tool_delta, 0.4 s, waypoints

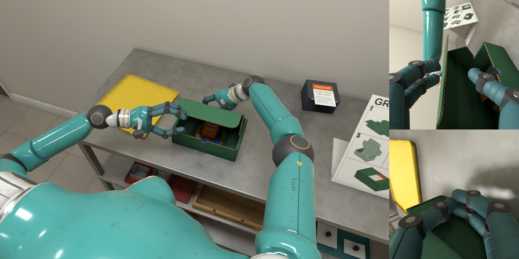R 46 732 673, -63 74 24, 70 67 -22, 0, tips 0 -3 145, 12 6 146, -12 5 146. L -41 590 491, 99 11 1, -11 97 -22, 38, tips 0 28 145, 12 -27 146, -12 -27 147. Base. Camera 1633, 0 79 62, 100 0 0

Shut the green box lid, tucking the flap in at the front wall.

R500500500500500500500t500502500i500500499m500498500 L500473496474486442503t500502500i500499500m500498500 B500500500
